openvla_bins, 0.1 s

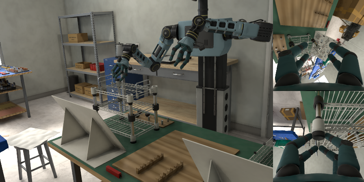R -126 -85 1633, -37 89 -26, 76 12 -64, 27, tips 18 -21 131, 19 22 131, -19 8 127, -19 -8 127. L 198 -141 1257, -49 87 -4, -44 -29 -85, 54, tips 18 35 131, 19 -35 131, -19 -35 131, -19 35 131. Base. Camera 627, -7 -96 -26

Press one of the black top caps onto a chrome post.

128 129 128 128 128 128 28 128 129 128 128 128 128 128 127 128 128 129 128 128 128 128 128 128 128 123 128 128 128 128 128 128 128 128 128 128 128 128 128 128 128
